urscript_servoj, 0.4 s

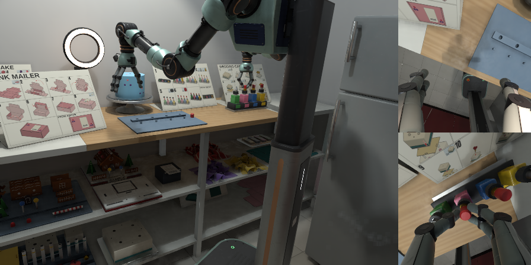R joints 25 51 55 42 -91 109, 453 -656 158, -2 -3 -100, -72 -70 4, 11, tips 0 -15 145, 12 13 146, -12 13 146. L joints 38 -6 78 -5 -115 91, 589 197 220, 0 0 -100, 0 -100 0, 126, tips 0 75 145, 12 -74 147, -12 -74 147. Torso joints 891. Base. Camera -432 1061 466, 55 -77 -32, -80 -60 6
servoj([0.4356, 0.8881, 0.9570, 0.7391, -1.5891, 1.9043]) # right
rq_move(233) # right
set_thumb([0.000, -0.015, 0.145]) # right
set_index([0.012, 0.013, 0.146]) # right
set_middle([-0.012, 0.013, 0.146]) # right
servoj([0.6597, -0.0963, 1.3548, -0.0840, -2.0140, 1.5946]) # left
rq_move(0) # left
set_thumb([0.000, 0.075, 0.145]) # left
set_index([0.012, -0.074, 0.147]) # left
set_middle([-0.012, -0.074, 0.147]) # left
set_torso([0.891])
set_base([0.000, 0.000, 0.0000])

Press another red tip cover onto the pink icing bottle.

servoj([0.4392, 0.8859, 0.9484, 0.7359, -1.5861, 1.8906]) # right
rq_move(222) # right
set_thumb([0.000, -0.019, 0.146]) # right
set_index([0.012, 0.016, 0.146]) # right
set_middle([-0.012, 0.016, 0.147]) # right
servoj([0.6610, -0.0971, 1.3532, -0.0848, -2.0138, 1.5948]) # left
set_base([0.000, 0.000, -0.0002])
